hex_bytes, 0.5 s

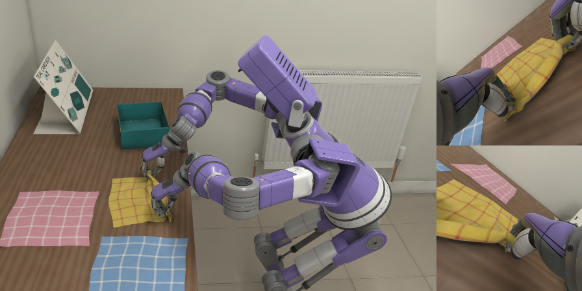R -182 1025 1382, -3 100 0, -100 -3 -9, 0, tips 18 49 119, 21 63 125, 4 58 125, -12 56 122. L -126 1025 1193, -2 100 -1, 100 2 9, 0, tips 16 -34 124, 21 -48 125, 5 -46 125, -13 -47 122. Base. Camera 1051, 3 54 84, 100 -6 0

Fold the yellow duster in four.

8087B874F800800800FFF8008008008008008008008008008008008007FB82A751800800800FFF800800800800800800800800800800800800800800800
